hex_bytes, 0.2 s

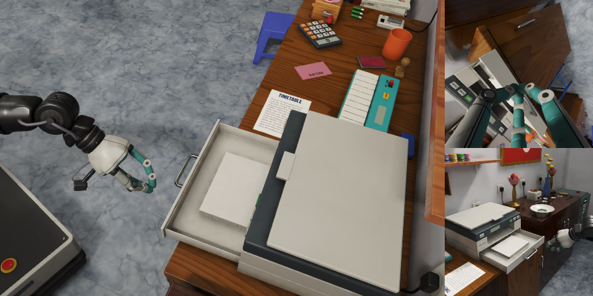R -135 712 437, 68 69 -25, -2 36 93, 0, tips 0 -8 147, 6 3 148, -6 3 148. Camera 1410, 4 79 61, 100 -5 0

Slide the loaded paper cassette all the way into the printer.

81680D821800800800FFF80080880C800800800800800800
